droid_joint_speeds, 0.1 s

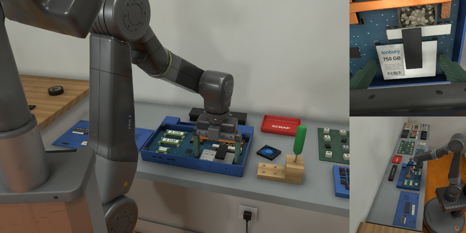R joints 36 23 100 0 57 -16, 341 -285 859, 0 0 -100, -34 -94 0, 110. Torso joints 326. Base. Camera -486 -192 1438, 88 3 -47, 0 -100 -5

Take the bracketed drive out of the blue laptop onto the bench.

[0.01, 0.07, 0.06, 0.00, -0.13, -0.01, 0.00, 0.000, 0.000, 0.000, 0.00]
